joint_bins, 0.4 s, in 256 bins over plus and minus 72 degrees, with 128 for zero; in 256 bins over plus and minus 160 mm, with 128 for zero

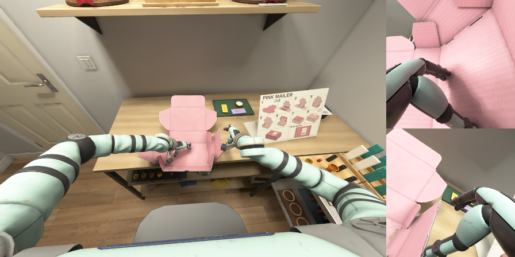R joints 19 49 -41 128 30 -86 104, 424 -184 175, 28 20 -94, 95 -20 24, 80, tips 14 -6 104, 18 87 105, 3 86 105. L joints 61 31 -95 78 56 -23 24, 457 31 12, 9 2 -100, -47 88 -2, 81, tips 13 11 102, 18 -89 104, 4 -90 105. Torso joints 400. Base. Head -4 49. Camera 70 -6 678, 64 -4 -76, -6 -100 0

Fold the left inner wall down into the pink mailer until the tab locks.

153 136 121 116 169 135 95 235 128 130 128 128 126 128 128 126 128 128 128 128 128 128 128 128 230 128 128 128 128 128 128 127 128 128 128 128 128 128 128 128
